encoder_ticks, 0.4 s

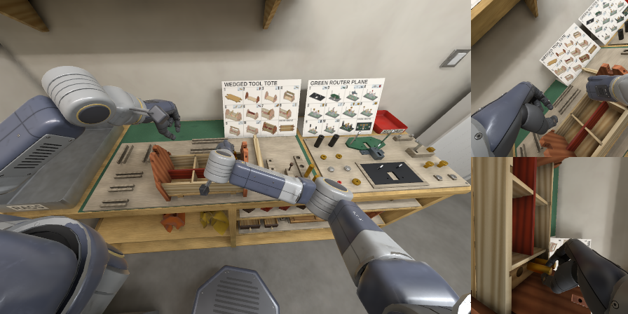R joints -6 60 -73 88 7 -92 15, 511 82 142, 49 -48 -73, 66 75 -5, 6, tips 16 31 124, 16 59 126, 7 45 63, -10 43 56, -22 42 51. L joints 76 91 -60 121 77 -78 38, 448 250 312, 17 -2 -98, -98 13 -18, 5, tips 15 -32 124, 16 -62 126, 6 -43 74, -10 -41 66, -21 -39 60. Torso joints 622. Base. Head 9 49. Camera 111 14 621, 65 10 -75, 15 -99 0
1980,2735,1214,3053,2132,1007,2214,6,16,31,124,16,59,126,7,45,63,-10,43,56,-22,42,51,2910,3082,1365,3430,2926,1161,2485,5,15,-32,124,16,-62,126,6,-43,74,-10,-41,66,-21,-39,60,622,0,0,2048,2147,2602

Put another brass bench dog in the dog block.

1980,2734,1214,3052,2132,1008,2214,11,15,27,124,14,63,126,6,45,63,-11,42,56,-21,41,51,2910,3082,1365,3430,2926,1161,2485,6,15,-32,124,15,-61,125,6,-44,74,-10,-40,65,-21,-39,59,622,0,0,2048,2147,2602
